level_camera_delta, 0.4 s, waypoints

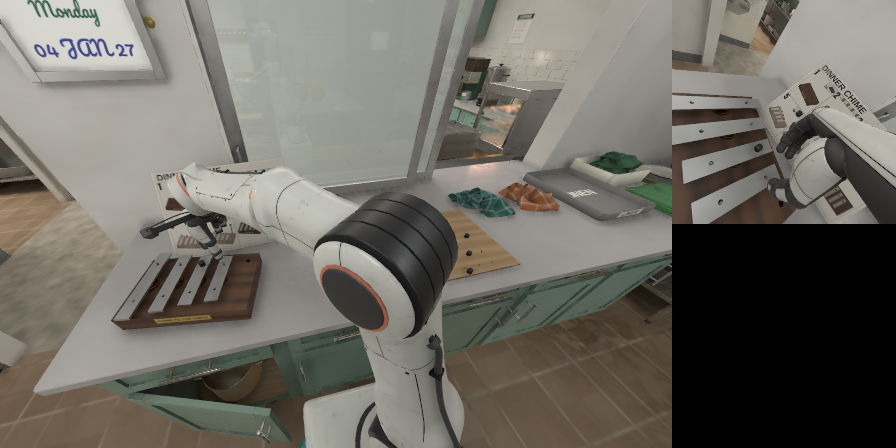R -372 487 477, 3 100 3, -70 0 71, 47, tips 22 32 177, 33 101 178, 9 101 178, -14 57 94, -31 56 84. Base. Camera 1563, 0 64 77, 100 0 0

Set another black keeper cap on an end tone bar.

R644473504500535501501t500500500i500500500m500499500r500500500l500500500
